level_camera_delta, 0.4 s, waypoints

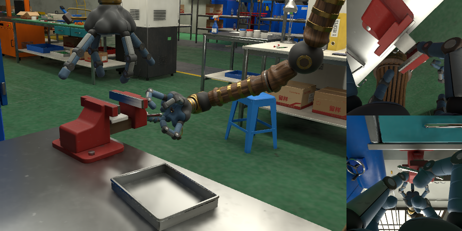R -68 373 1142, -68 0 -73, 52 -71 -48, 15, tips 0 -1 179, 34 0 132, 0 34 132, -34 0 132. L -160 193 957, 0 100 0, -74 0 68, 78, tips 0 49 179, 146 0 158, 0 -48 179, -146 0 157. Camera 385, 1 31 95, 100 -3 0

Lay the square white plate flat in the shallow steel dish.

R501500500501499501499t500500500i500500500m500500500r500500500 L501510501500500501501t500501500i500500501m500501500r500500501
